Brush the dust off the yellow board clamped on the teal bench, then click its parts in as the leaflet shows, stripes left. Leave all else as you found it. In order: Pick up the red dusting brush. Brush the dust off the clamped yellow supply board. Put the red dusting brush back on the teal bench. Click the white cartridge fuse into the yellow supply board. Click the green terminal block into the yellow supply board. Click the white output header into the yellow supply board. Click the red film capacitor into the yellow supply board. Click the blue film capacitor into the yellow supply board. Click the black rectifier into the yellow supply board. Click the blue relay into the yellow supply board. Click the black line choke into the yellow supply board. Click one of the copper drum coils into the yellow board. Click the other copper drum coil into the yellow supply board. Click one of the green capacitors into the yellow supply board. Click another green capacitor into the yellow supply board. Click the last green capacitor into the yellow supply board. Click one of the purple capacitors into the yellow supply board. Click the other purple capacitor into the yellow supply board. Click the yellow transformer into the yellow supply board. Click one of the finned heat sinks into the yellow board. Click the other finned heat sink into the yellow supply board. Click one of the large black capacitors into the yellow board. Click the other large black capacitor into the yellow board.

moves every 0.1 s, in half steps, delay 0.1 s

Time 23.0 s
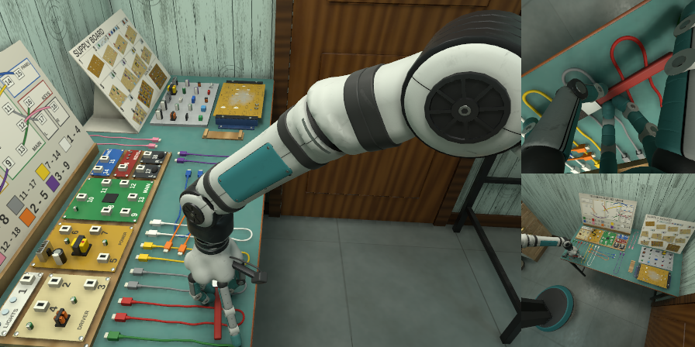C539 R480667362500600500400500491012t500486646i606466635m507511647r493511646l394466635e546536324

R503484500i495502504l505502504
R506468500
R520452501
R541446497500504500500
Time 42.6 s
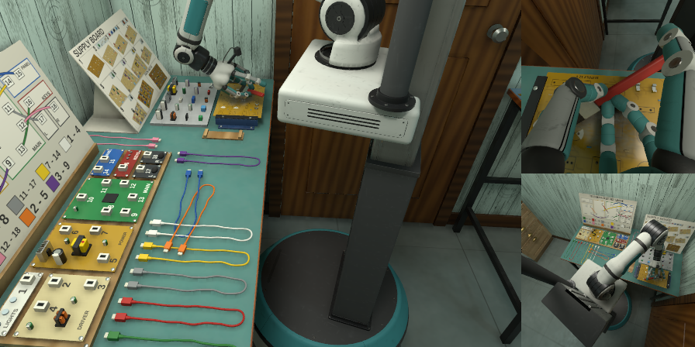C539 R490655557579560509454569445009t500485646i589471645m508509645r494508645l411471645e484530521

R502498485
R501500486t500533473r501482491
R501500486
R501500486
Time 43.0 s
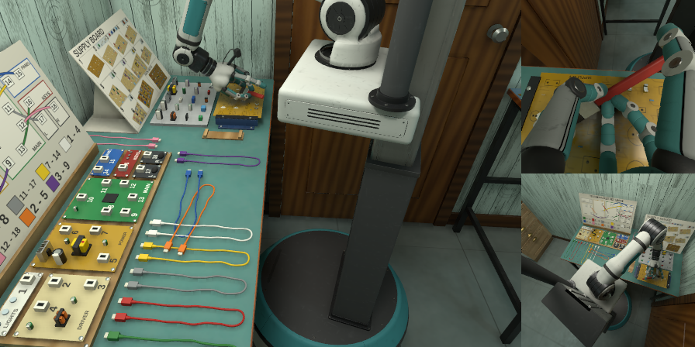C539 R490655554579560509454569445009t500485646i589471645m508509645r494508645l411471645e483530519

R501500486
R502500487
R502498487
R501498486m496472481r500483491
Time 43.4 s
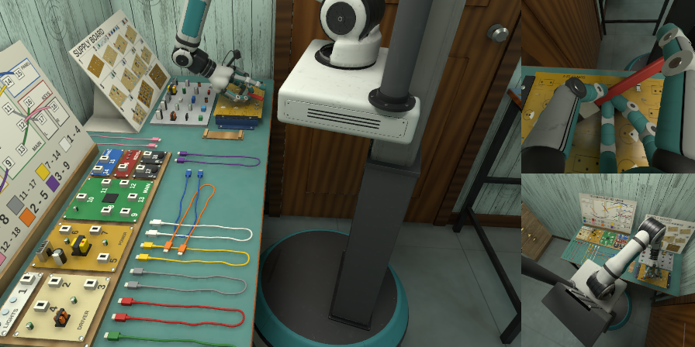C539 R490655551579560509454569445009t500485646i589471645m507509645r493508645l411471645e483529518

R501500486
R501500486
R502500485
R502500485
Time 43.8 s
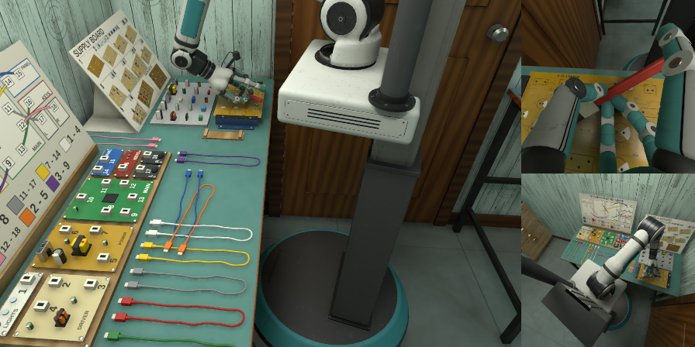C539 R489655548579560509454569445009t500485646i589471645m507509645r493508645l411471645e482528516

R501500486
R502498487
R502498487
R501500486
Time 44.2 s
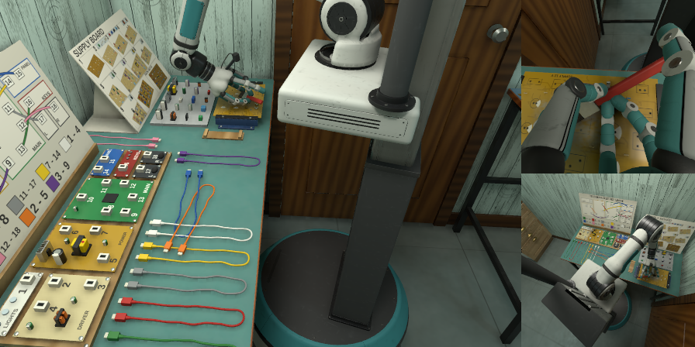C539 R489655545579560509454569445009t500485646i589471645m507509645r493508645l411471645e481528515

R501500486r500484492
R501500486
R501500486
R501498486
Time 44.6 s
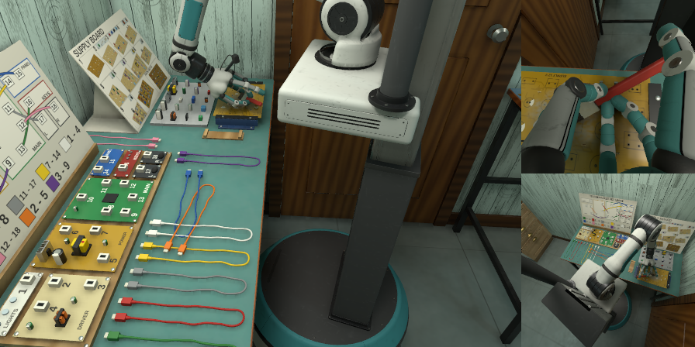C539 R489655542579560509454569445009t500485646i589471645m507509645r493508645l411471645e481527513

R502498487t500533472m498472480
R502500487
R501500486
R502500485
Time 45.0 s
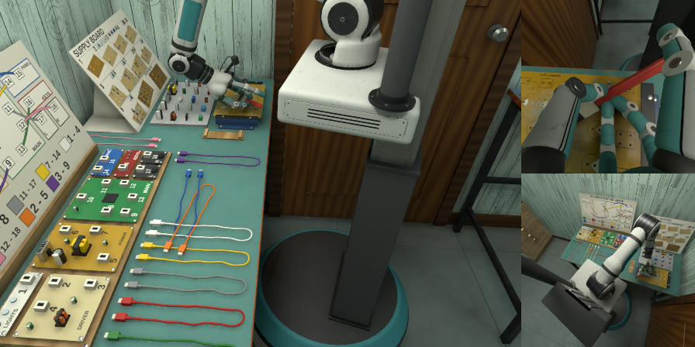C539 R489655539579560509454569445009t500485645i589471645m507509645r493508645l411471645e480527511

R502500485r499485493
R502500487
R502500487
R501500486
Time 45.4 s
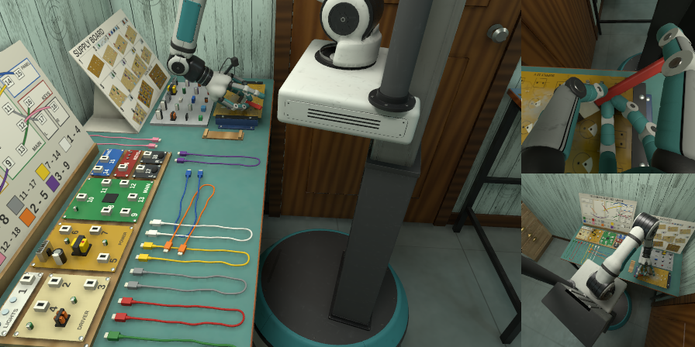C539 R489655536579560509454569445009t500485645i589471645m507509645r493508645l411471645e480526510

R501500486
R502500487
R501498486
R501494483
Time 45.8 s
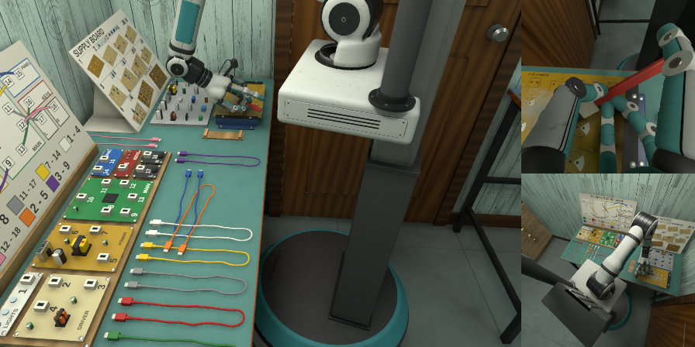C539 R488655533579560509454569445009t500485645i589471645m507509645r493508645l411471645e479526508

R502486480
R501472478
R500462481
R503474489
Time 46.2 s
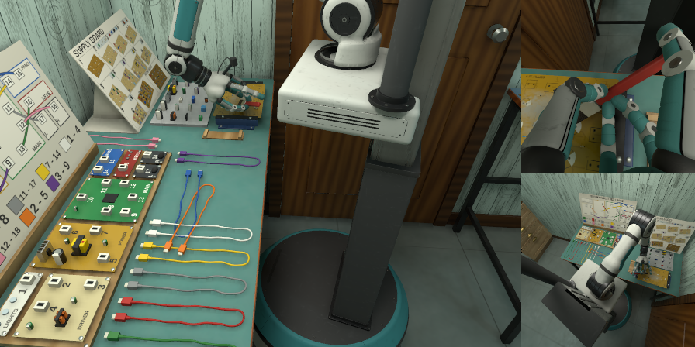C539 R488650529579560509454569445009t500486645i589471645m509508645r494510645l411471645e480521505

R502490496
hold
Rm496472481r496482492
R503498505
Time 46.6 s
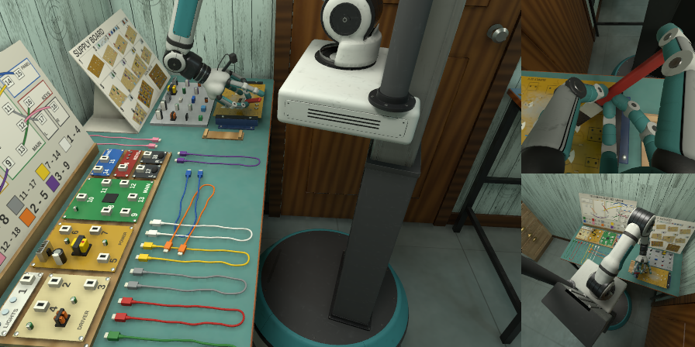C539 R488649528579560509454569445009t500486645i589471645m509508645r495510645l411471645e480520504

R506498525
R510500552
R519500589
R526500617
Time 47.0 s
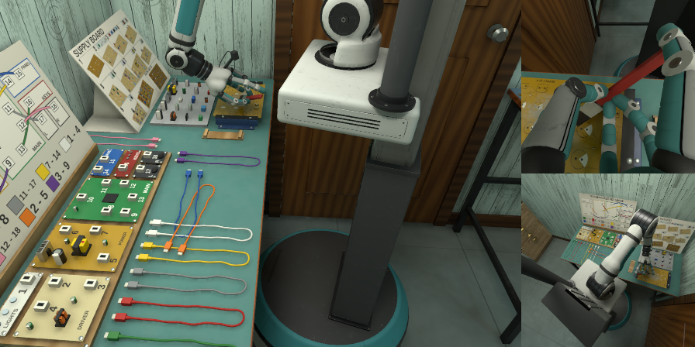C539 R490649539579560509454569445009t500486645i589471645m509508645r495510645l411471645e483521511

R529500625
R524500617t501532473m495473481r495481492
R517512578
R509524539
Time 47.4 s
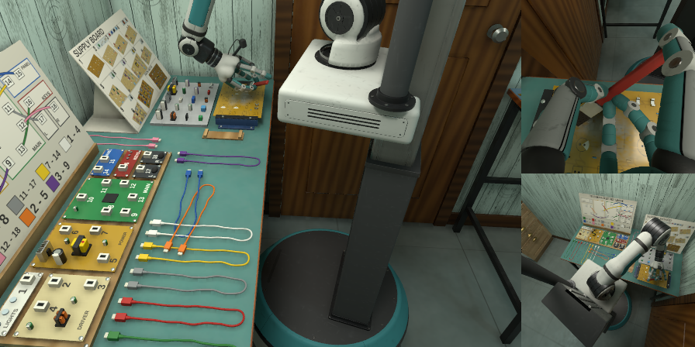C539 R495650563579560508453569444009t500486645i589471645m509508645r495510645l411471645e488526523

R503530505
R502526487
R501516483
R500506484
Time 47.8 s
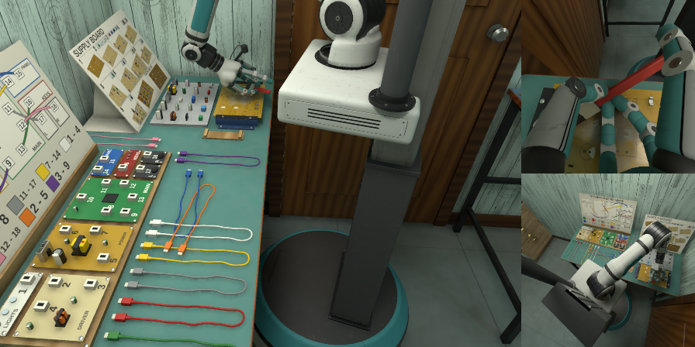C539 R495655562579560509454569445009t500486645i589471645m507510645r492509645l411471645e487530524

R501500486t501532473m496471480r498483493
R501498486
R502498485
R502500485
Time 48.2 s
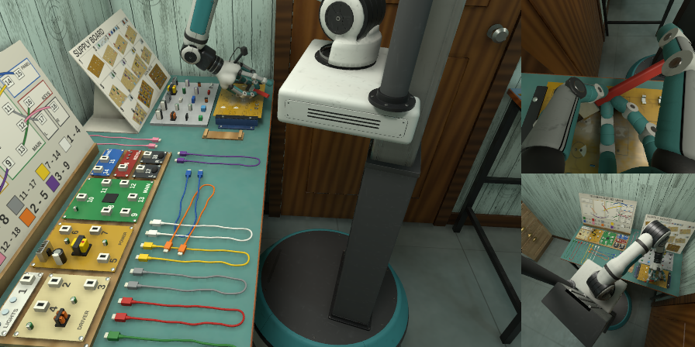C539 R495656559579560509454569445009t500486645i589471645m506510645r492509646l411471645e486529523

R501500486
R501500486
R501498486
R501498486t501532473m498470480r500484492
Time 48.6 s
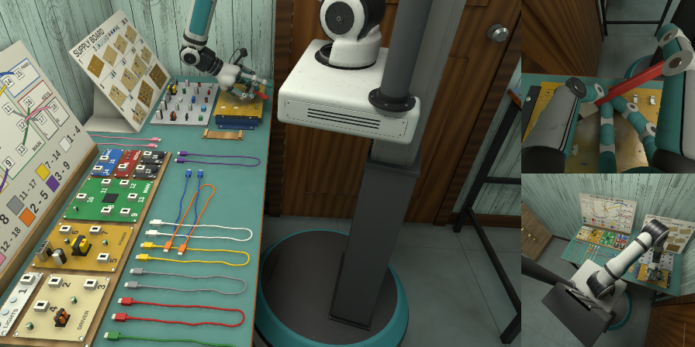C539 R495656556579560509454569445009t500486645i589471645m506510645r491509646l411471645e485529521

R501500486
R501500486
R501500486
R502500485
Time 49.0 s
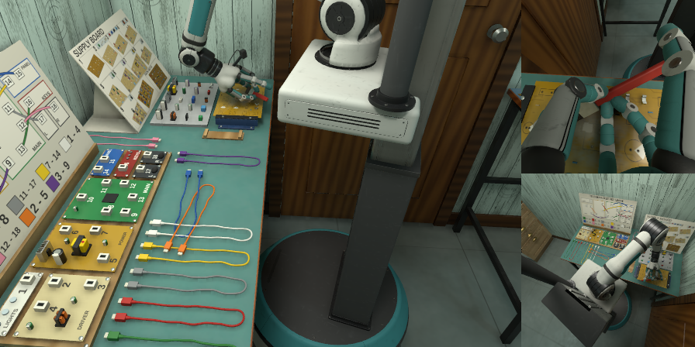C539 R495656553579560509454569445009t500486645i589471645m506510645r492509646l411471645e484528520

R502500485
R501498486
R502498487
R502500487
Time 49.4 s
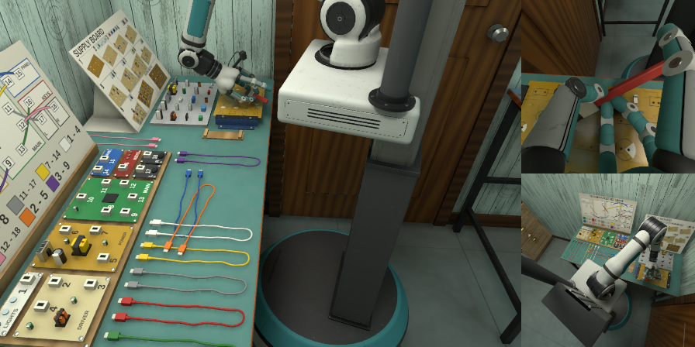C539 R495655550579560509454569445009t500486645i589471645m506510645r492509646l411471645e484527518

R501500486
R501500486r501485492
R501498486
R501498486
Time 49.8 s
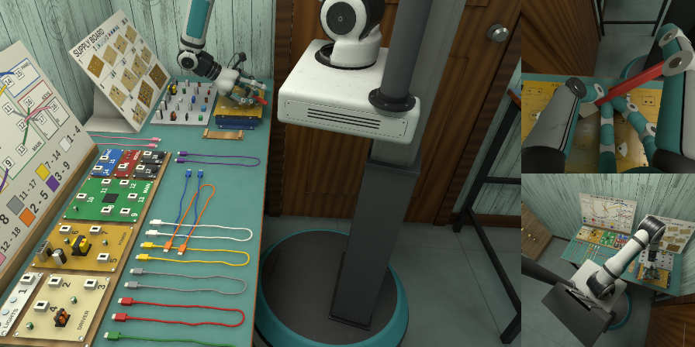C539 R494656547579560509454569445009t500486645i589471645m506510645r492509645l411471645e483527517

R501500486
R501500486
R503500486
R503500486497500499500
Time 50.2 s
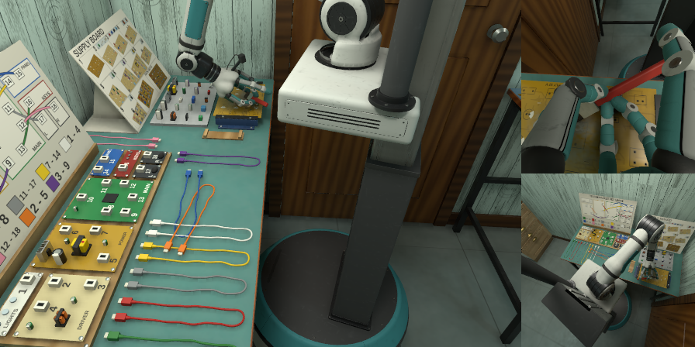C539 R494656544579560509454569445009t500486645i589471645m506510645r492509645l411471645e483526515

R501500486
R501498486
R501498486m498469479r502485492
R501500486
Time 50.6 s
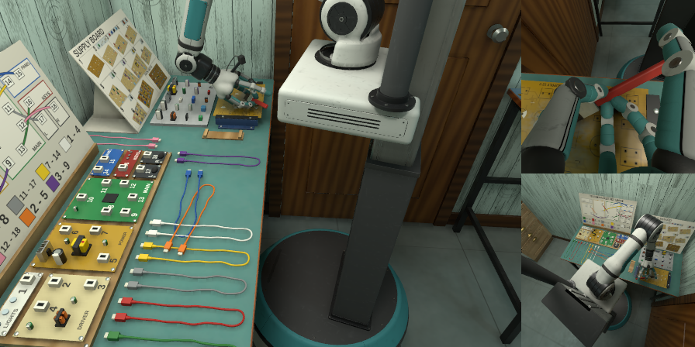C539 R494655541579560509454569444009t500486645i589471645m506510645r492509645l411471645e482525513

R502500487
R502500487
R501500486
R501500486
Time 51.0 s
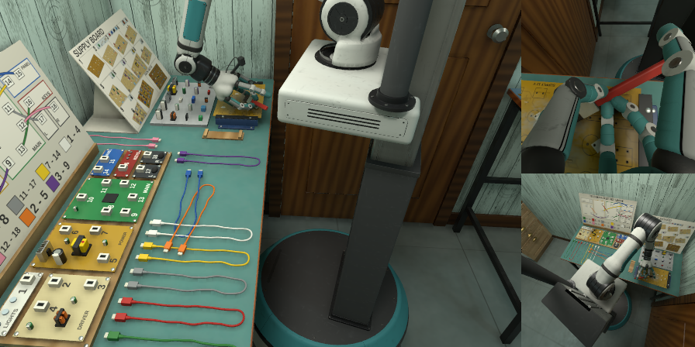C539 R494656538579560509454569445009t500486645i589471645m506510645r492509645l411471645e481525512

R501500486
R502500487
R502500487
R501498486r503485492
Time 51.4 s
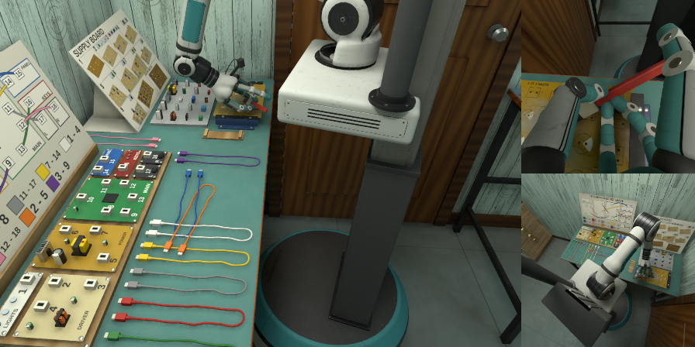C539 R494656535579560509454569445009t500486645i589471645m506510645r492509645l411471645e480525510

R501498486
R502498485
R501494483
R502486480
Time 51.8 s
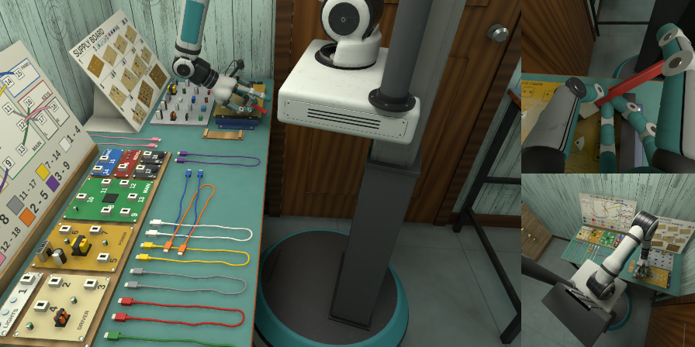C539 R493655532579560509454569444009t500486645i589471645m507510645r492509645l411471645e480524508

R502472480
R500462481
R500472488
Rt500531474m494472480r499482492
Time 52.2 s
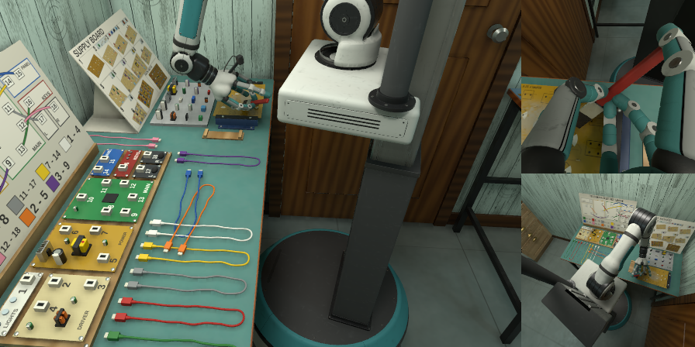C539 R493649528579560509454569444010t500486645i589471645m510508645r496511645l411471645e482518505

R503498501
hold
R503498505
R508500525r498481491
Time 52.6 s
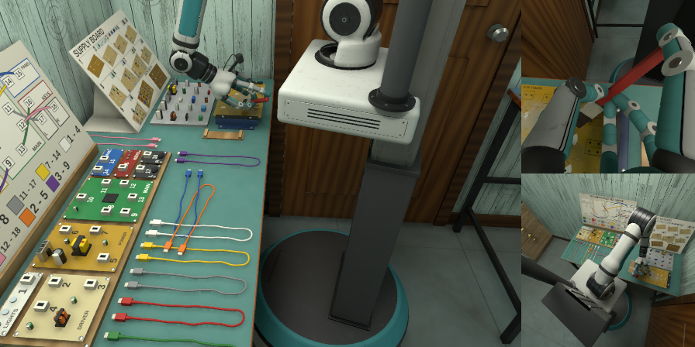C539 R493649528579560509454569444010t500486645i589471645m510508645r496511645l411471645e482518505

R513500553
R519498589
R524498617
R527498626
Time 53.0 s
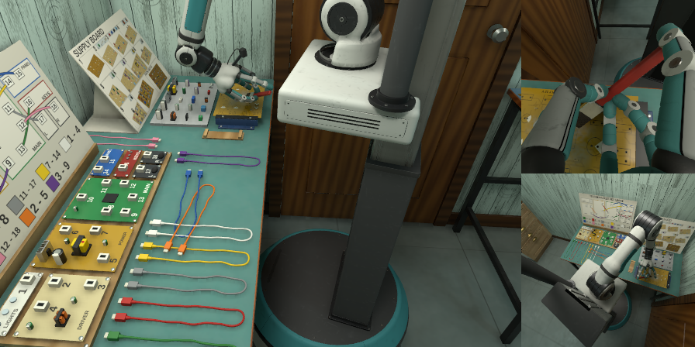C539 R497649546579560508454569444009t500486645i589471645m510508645r495511645l411471645e486521515

R525502616
R518514580t501531475m493473480r497480491
R509526539
R503530505
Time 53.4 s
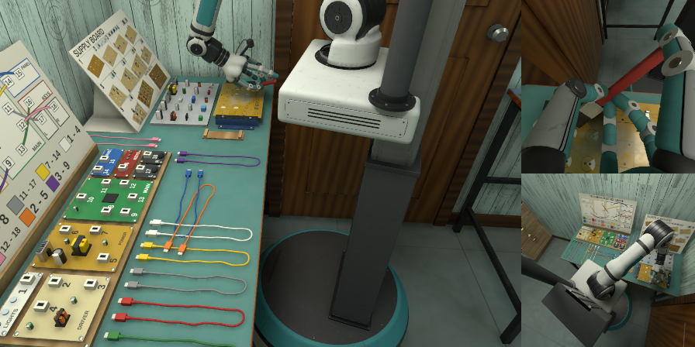C539 R500652564580560508454569444009t500486645i589471645m510508645r495510645l411471645e490526525

R502526487
R501516483t501532474m493472479
R501506483
R500500484500500500500
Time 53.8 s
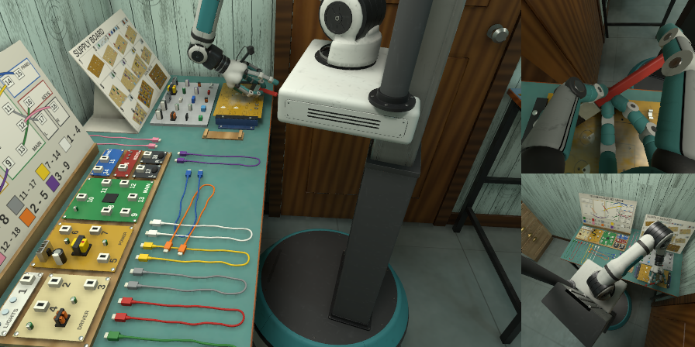C539 R500656561579560509454569444009t500486645i589471645m507510645r493509645l411471645e488528525

R501500486
R502500485t501532474r500483491
R502500485
R501500486
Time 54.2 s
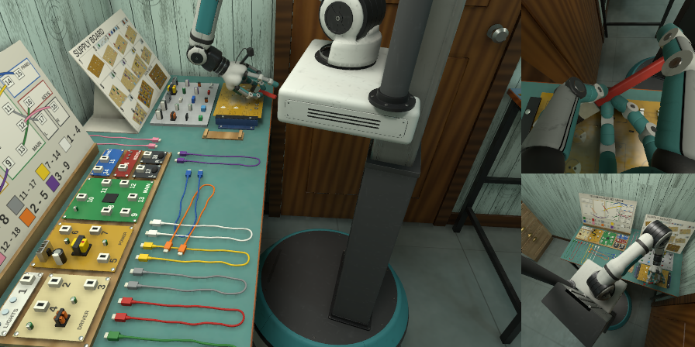C539 R500656558579560509454569445009t500486645i589471645m507510645r492509645l411471645e487528523

R501498486
R501498486
R501500486
R501500486
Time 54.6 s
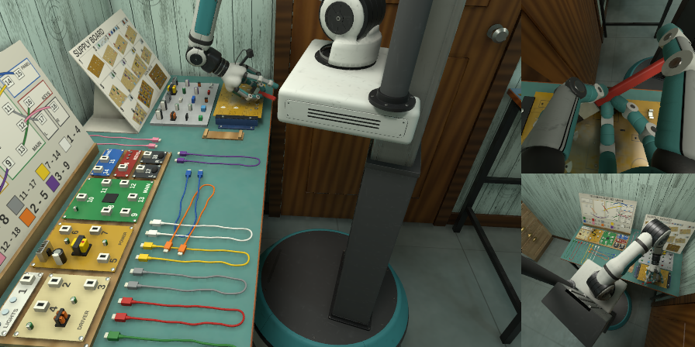C539 R500656555579560509454569445009t500486645i589471645m506510645r492509645l411471645e487527522

R501500486m496470479r501484492
R501500486
R501500486
R501498486
